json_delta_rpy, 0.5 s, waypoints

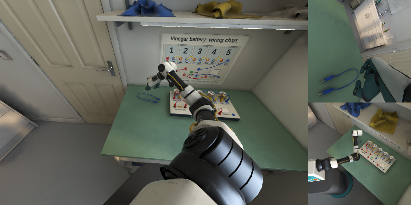R 509 -499 984, 33 -22 -92, 45 89 -5, 11, tips 17 28 106, 17 66 108, 6 43 74, -10 40 66, -22 39 59. Base. Head -45 45. Camera 58 -64 1483, 49 -50 -72, -71 -71 1

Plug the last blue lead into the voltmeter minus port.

{"arm": {"position": {"x": -8.2, "y": -7.8, "z": -19.4}, "rotation": {"roll": -4.8, "pitch": 15.0, "yaw": -39.8}, "thumb": {"thumb_x": 0.0, "thumb_y": -0.1, "thumb_z": 0.0}, "index": {"index_x": 0.5, "index_y": 0.1, "index_z": -0.5}, "middle": {"middle_x": 0.0, "middle_y": 0.2, "middle_z": -0.1}, "ring": {"ring_x": 0.0, "ring_y": 0.1, "ring_z": -0.2}, "little": {"little_x": 0.5, "little_y": 0.0, "little_z": -0.7}}, "base": {"forward": -0.2, "left": -0.1, "turn_left": 0.0}}
